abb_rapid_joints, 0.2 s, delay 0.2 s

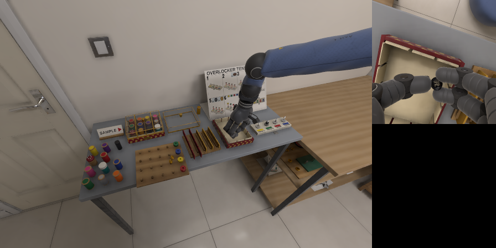R joints 113 39 -123 114 -65 9 37, 698 -212 73, 0 2 -100, -58 81 1, 3, tips 0 -15 159, 15 11 160, -15 9 159. Torso joints 653. Base. Head 4 43. Camera 139 0 654, 72 6 -69, 7 -100 0
MoveAbsJ [112.8,38.6,-123.1,114.2,-65.4,8.7,36.9], vmax, fine, tool0;
g_MoveTo 2.6;
Set_thumb [0.0,-14.8,158.6];
Set_index [15.2,11.4,160.0];
Set_middle [-15.2,9.2,159.4];
Set_torso [653.5];
Set_base [0.0,0.0,0.0];
Set_head [4.2,43.3];

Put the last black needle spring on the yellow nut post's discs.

MoveAbsJ [113.4,42.2,-125.9,105.8,-65.9,10.9,10.9], vmax, fine, tool0;
g_MoveTo 0.4;
Set_thumb [0.0,-11.8,157.2];
Set_index [15.2,8.7,158.5];
Set_middle [-15.2,7.8,158.6];
Set_head [4.1,43.2];
